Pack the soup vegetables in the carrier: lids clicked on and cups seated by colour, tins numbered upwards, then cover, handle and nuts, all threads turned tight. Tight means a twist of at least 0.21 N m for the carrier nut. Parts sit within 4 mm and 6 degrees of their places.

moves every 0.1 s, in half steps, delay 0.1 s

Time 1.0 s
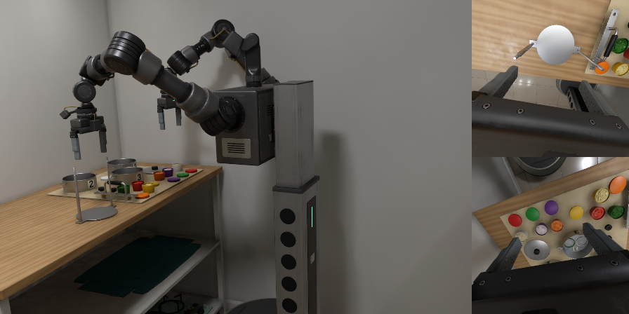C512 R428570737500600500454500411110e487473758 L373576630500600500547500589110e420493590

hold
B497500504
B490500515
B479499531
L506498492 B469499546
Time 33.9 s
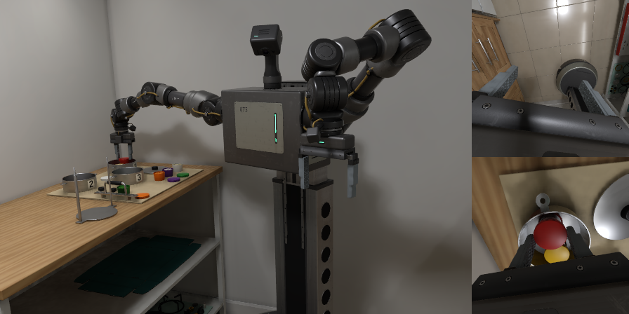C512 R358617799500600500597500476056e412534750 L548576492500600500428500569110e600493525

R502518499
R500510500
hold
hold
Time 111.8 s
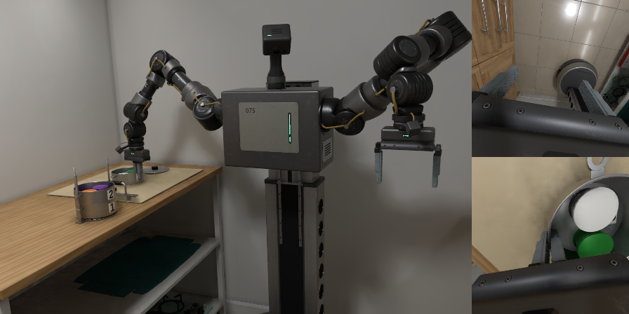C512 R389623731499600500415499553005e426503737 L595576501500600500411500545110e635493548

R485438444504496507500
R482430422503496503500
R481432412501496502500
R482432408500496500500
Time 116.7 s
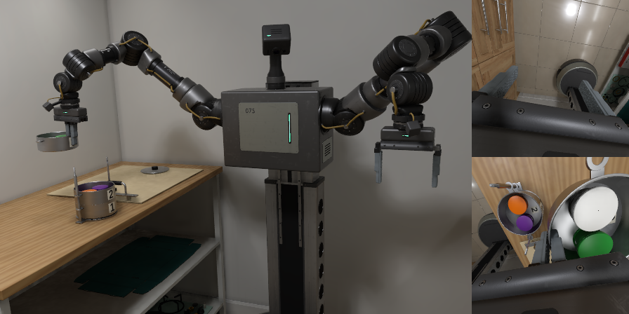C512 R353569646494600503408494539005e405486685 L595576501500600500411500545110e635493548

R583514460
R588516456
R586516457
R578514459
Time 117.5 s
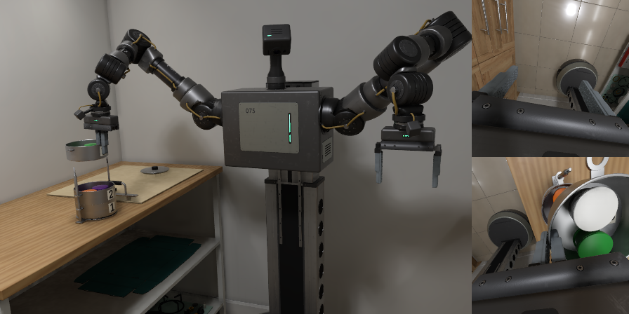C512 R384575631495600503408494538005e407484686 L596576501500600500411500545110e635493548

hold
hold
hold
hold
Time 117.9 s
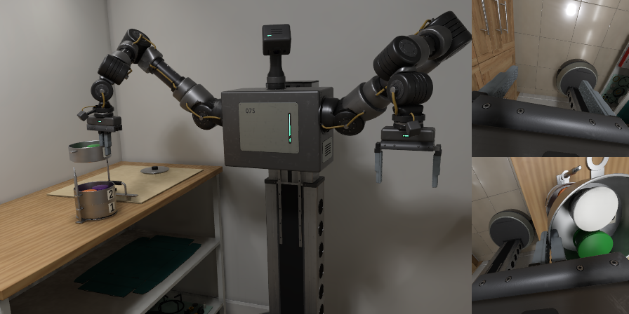C512 R386576629495600502408495538005e407484685 L595576501500600500411500545110e635493548

hold
R500510500
R500526500499498502500
R500544500
R500552500
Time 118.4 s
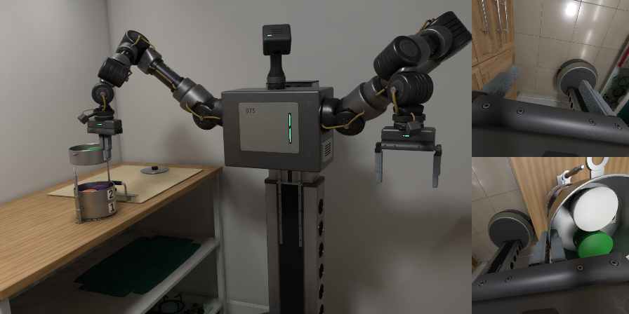C512 R386579629494600502407494537005e406486685 L596576501500600500411500545110e635493548

R501546502
R500532500
R502520499
R502514499
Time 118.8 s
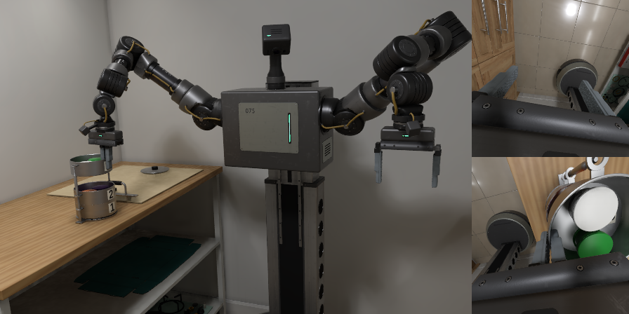C512 R386588629495600502407494537005e401491684 L595576501500600500411500545110e635493548

hold
R500502500
hold
hold
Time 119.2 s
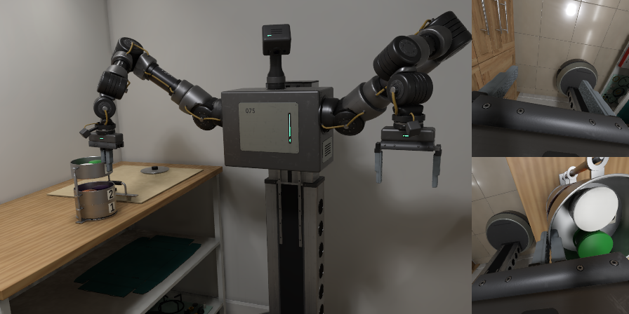C512 R386590629495600502407494537005e400492683 L595576501500600500411500545110e635493548

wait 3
R501496502
hold
R501498502
hold
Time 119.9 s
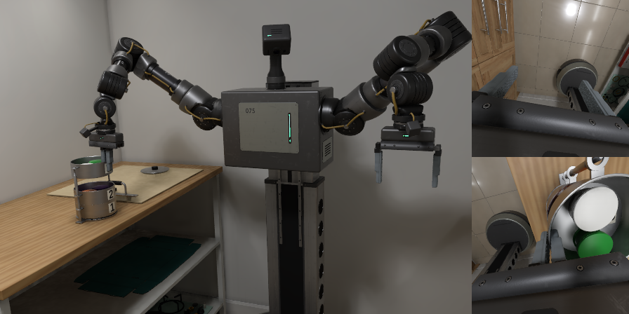C512 R386590629494600501407494537005e400492683 L596576501500600500411500545110e635493548

hold
R500508500
R500518500
R500526500
R500530500
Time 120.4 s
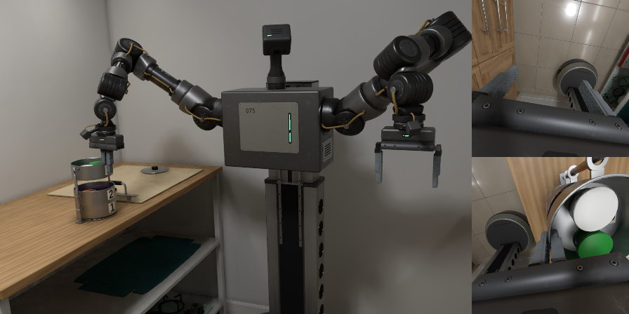C512 R386592629495600502407494537005e399493683 L596576501500600500411500545110e635493548

R500532500
R500530500
R502526501
R502518501
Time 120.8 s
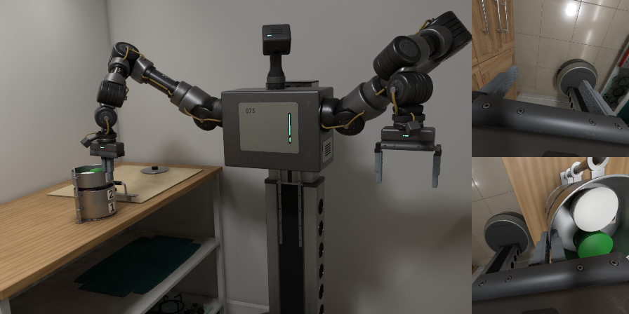C512 R386599629494600502408494538005e397496681 L595576501500600500411500545110e635493548

R502508501
hold
hold
R502500501500500500517
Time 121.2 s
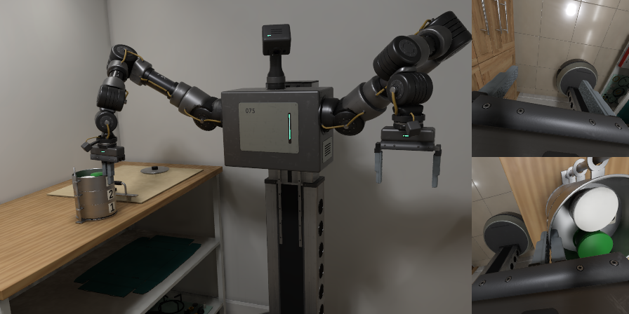C512 R386601629494600501408494538005e395498680 L595576501500600500411500545110e635493548

hold
hold
hold
R498496501
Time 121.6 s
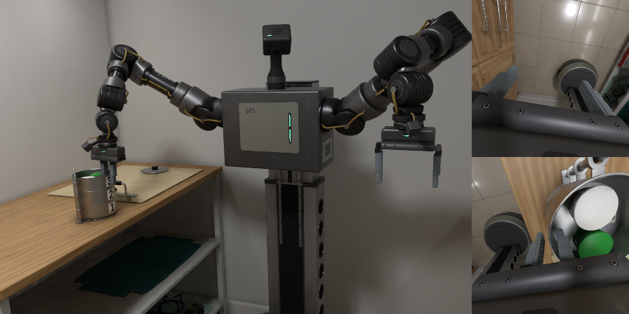C512 R386601630494600501408494538022e395498680 L596576501500600500411500545110e635493548

R498484501
R500466500
R501440504
R499422511499502498500
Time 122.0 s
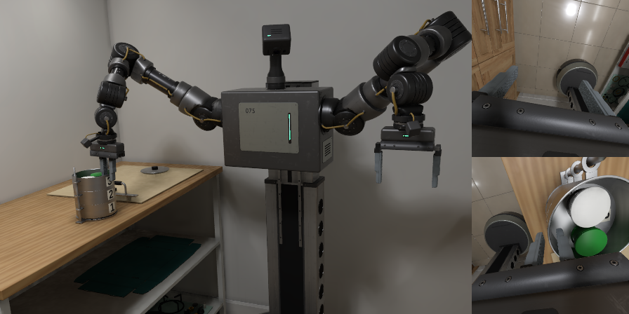C512 R386597630494600501408494538022e397496681 L595576501500600500411500545110e635493548

R493420535499510496500
R488430563498518494520
R484446589498524492500
R481460602498528494500
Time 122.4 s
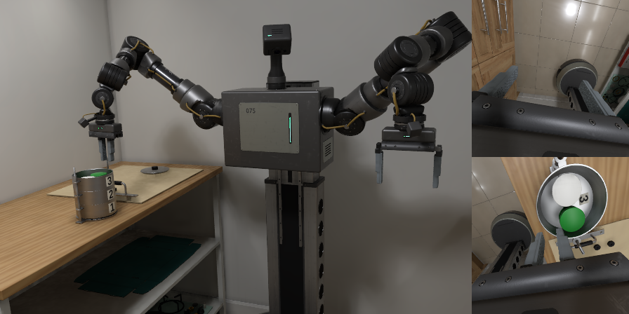C512 R385581638497600500411497546024e404490692 L596576501500600500411500545110e635493548

R481480610499530496500
R484496612499530498500e547498579
R486510613502532499500e551496569
R489516615502532501500e546506566
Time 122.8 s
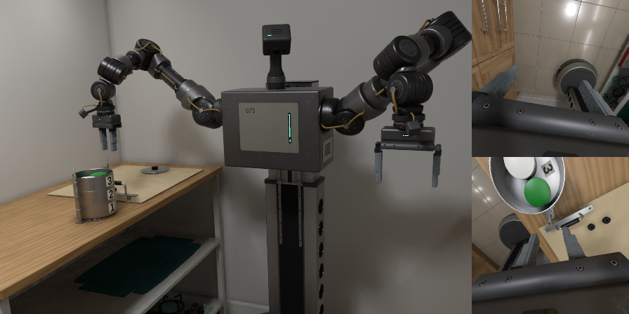C512 R381577661500600499423501564042e412492712 L595576501500600500411500545110e635493548

R490526614502530501500e540518566
R492532612502530499500
R494536611502530499500
R498536610502530501500
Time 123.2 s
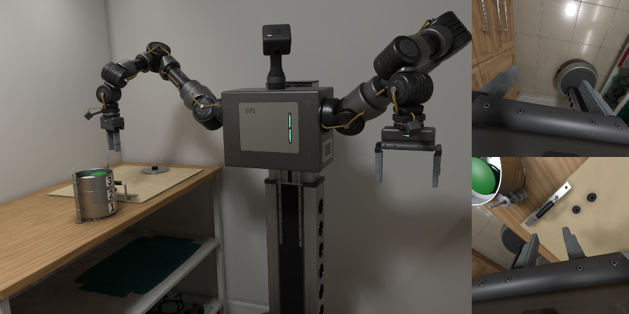C512 R379583684500600499439501579042e421495725 L596576501500600500411500545110e635493548

R502534611502530501500e539530556
R504534609500530500500
R506536610500532500500
R506536610502532499500
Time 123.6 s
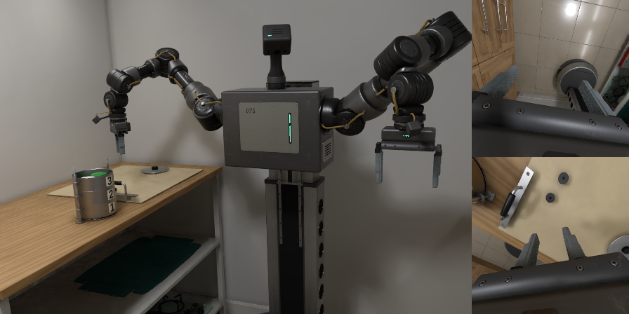C512 R379591707500600499457501591042e429501737 L596576501500600500411500545110e635493548

R509534607502530501500
R513534606502530501500
R518532607502530499500
R518534609500530500500
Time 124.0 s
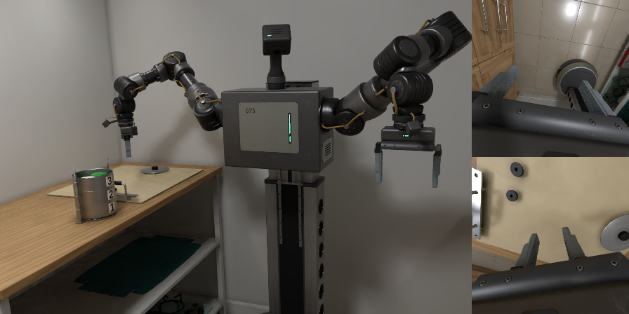C512 R382598730500600500479500598042e437505744 L596576501500600500411500545110e635493548

R520534608500530500500
R522536608502530499500
R523534606502530501500
R527534605502530501500
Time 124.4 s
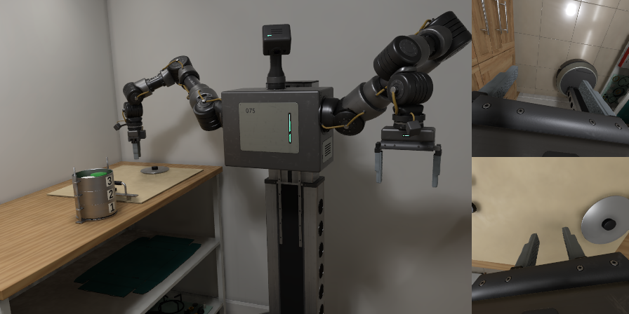C512 R386605753500600500500500600042e443510749 L596576501500600500411500545110e635493548

R529532604500528500500
R531532603500528500500
R532532597502528499500
R531528587502526499500
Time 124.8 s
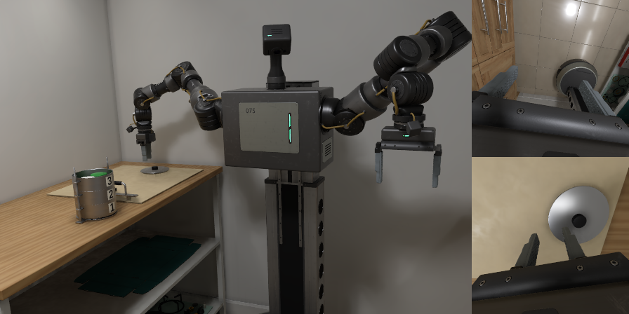C512 R393612774500600500522500598042e446516753 L596576501500600500411500545110e635493548

R523520564502518501500
R515514544502512501500
R507506521
R502502506500502500500
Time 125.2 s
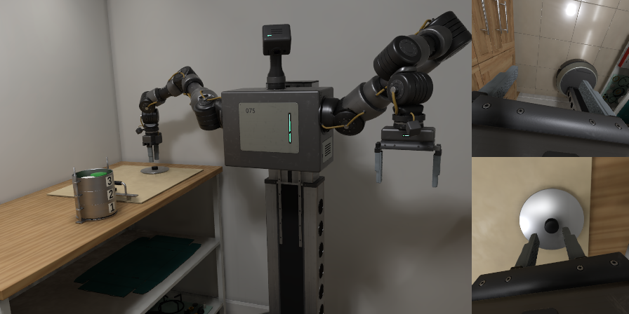C512 R397617787499600501533500594042e447521756 L596576501500600500411500545110e635493548

hold
hold
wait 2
R500508500
R498520501499500498500
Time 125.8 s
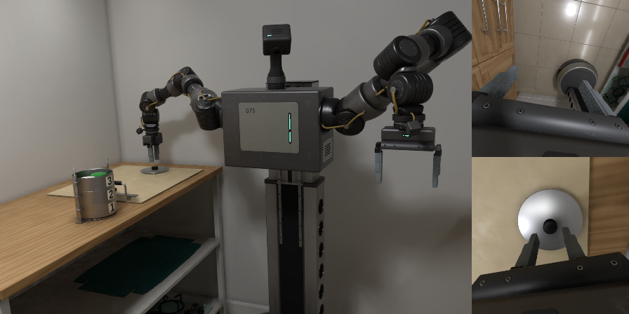C512 R397617787499600500534500594042e447522756 L596576501500600500411500545110e635493548

R498534501
R498542501
R500534500
R500522500
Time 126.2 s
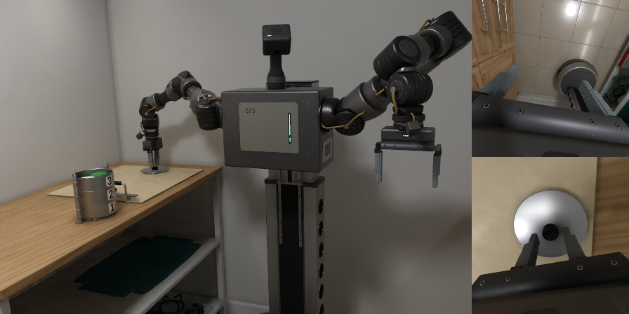C512 R397624787500600500534500594042e445526756 L595576501500600500411500545110e635493548

R500512500
R500506500
hold
R500502500
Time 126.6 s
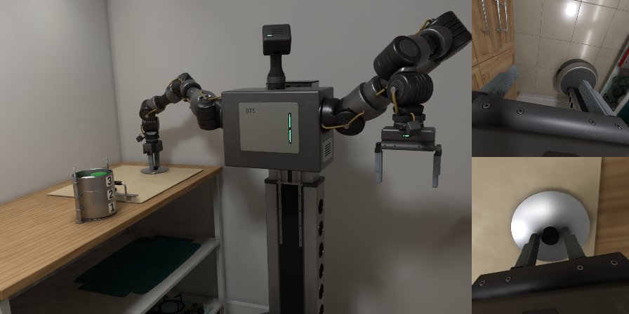C512 R397626787500600500534500594042e445528757 L596576501500600500411500545110e635493548

R500500500500500500468
hold
hold
hold
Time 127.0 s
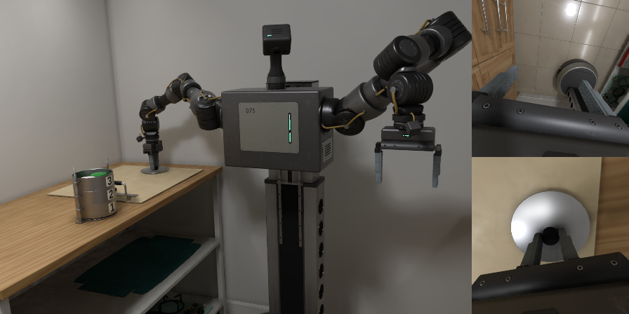C512 R397626787500600500534500594029e445528757 L596576501500600500411500545110e635493548

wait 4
R499486496
R496472486
R490462463
R481458437e509468494
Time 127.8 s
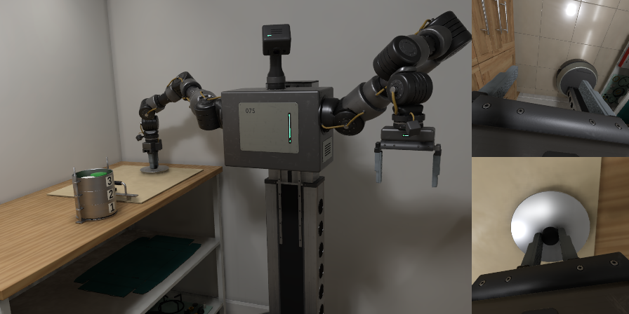C512 R396624786500600500534500594029e445526756 L595576501500600500411500545110e635493548

R474456416e504470493
R469454405
R470456400
R472456400
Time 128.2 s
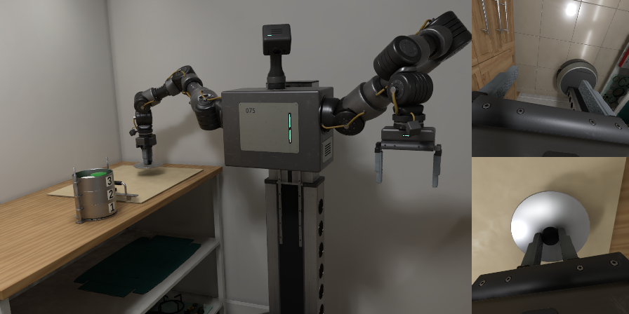C512 R392615770500600501534499594029e446519755 L596576501500600500411500545110e635493548

R473456397
R473456397
R474456399
R476456399e472484480
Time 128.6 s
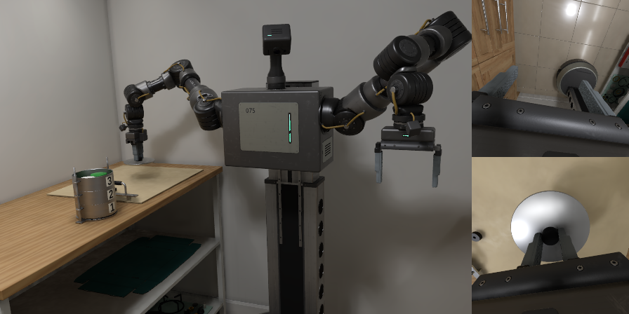C512 R386606749500600501534499594029e443513751 L596576501500600500411500545110e635493548

R476456399e469484477
R478458398e466478472
R480456398e462458458
R481456397e461458454
